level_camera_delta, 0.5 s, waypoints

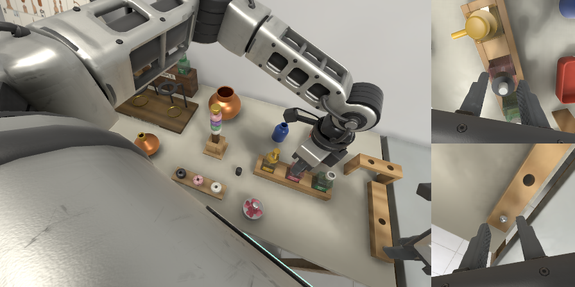R 397 444 18, 0 100 0, 92 0 38, 35. L 223 414 202, 0 100 0, 79 0 61, 38. Base. Head 37 57. Camera 504, 0 84 54, 100 0 0

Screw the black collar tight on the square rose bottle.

R500500500500500500500 L500500500500504500484 B500500500
